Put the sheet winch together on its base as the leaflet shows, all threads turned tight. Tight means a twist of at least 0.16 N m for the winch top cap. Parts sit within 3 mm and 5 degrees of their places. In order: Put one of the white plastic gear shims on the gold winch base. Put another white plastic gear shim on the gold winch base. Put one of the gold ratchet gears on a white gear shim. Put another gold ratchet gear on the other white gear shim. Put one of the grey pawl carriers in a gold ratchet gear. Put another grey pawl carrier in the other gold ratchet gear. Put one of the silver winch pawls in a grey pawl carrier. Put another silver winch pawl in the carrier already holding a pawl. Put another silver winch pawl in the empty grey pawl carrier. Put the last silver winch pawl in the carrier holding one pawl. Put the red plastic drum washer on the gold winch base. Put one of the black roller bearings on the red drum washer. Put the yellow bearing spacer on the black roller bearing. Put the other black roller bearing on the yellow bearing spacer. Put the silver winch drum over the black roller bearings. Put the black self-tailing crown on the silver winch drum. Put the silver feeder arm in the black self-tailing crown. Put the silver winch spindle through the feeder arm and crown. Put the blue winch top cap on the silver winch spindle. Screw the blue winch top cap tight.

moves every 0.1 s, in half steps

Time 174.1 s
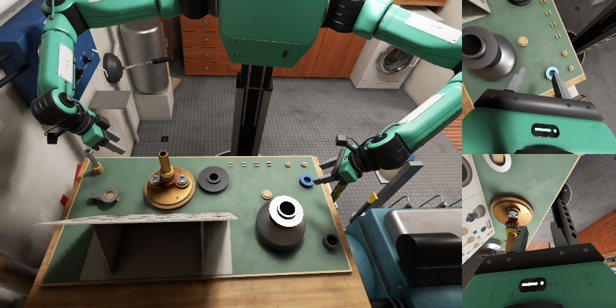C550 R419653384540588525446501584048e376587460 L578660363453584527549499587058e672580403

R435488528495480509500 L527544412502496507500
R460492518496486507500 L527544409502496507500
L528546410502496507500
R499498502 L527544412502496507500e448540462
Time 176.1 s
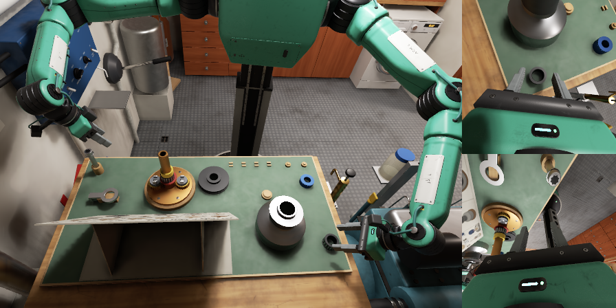C550 R409651388533591526438500578048e375584464 L588681324443577529545500589058e650599388

L489538509
L493530508
L498528506
L500524503
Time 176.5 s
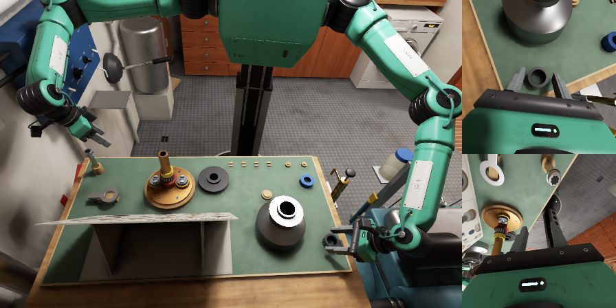C550 R409651388533591526438500578048e375584464 L587689325443577529545500589058e647603387

L502512501
hold
hold
L502498504500500500478
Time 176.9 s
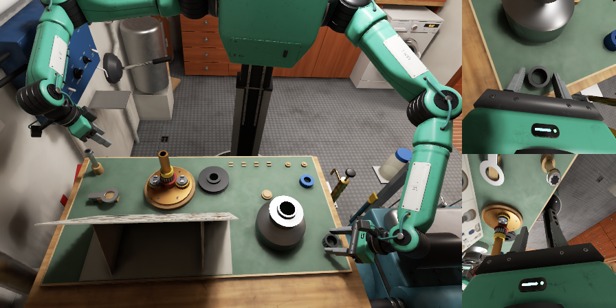C550 R409651388533591526438500578048e375584464 L587690325443577529545500589056e646604387

hold
hold
hold
L502496501
L502478501500500500492
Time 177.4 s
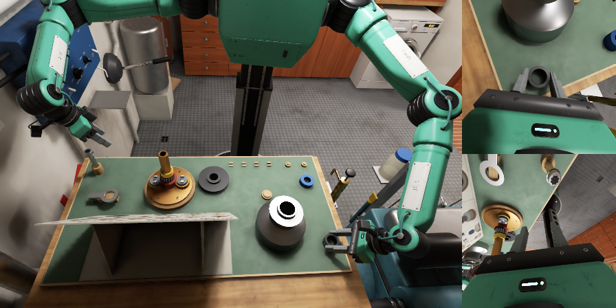C550 R409651388533591526438500578048e375584464 L587689325443577529545500589043e646604387

L497458503
L484436510
L467420516e520454499
L453414520e514450493
